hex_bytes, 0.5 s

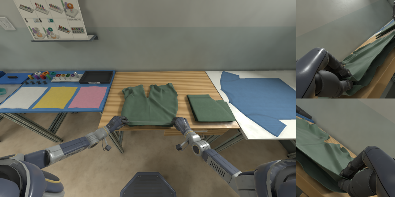R 176 671 361, -26 78 57, -26 -62 74, 0, tips 15 40 125, 22 49 125, 6 49 126, -12 47 122, -28 49 110. L -151 673 362, 51 71 49, -50 71 -50, 0, tips 15 -41 125, 22 -53 127, 3 -50 125, -12 -47 122, -28 -49 110. Base. Head 0 49. Camera 827, 0 75 66, 100 0 0

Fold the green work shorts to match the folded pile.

800800800800800800A7F7C05788E381DA1C8787F99AD84B80290F7FD7FE91F7FF800800800800800800A5A7BEAD28EB8105E286B7F468383D7FF6DE7F38026ED7FC800800800800800
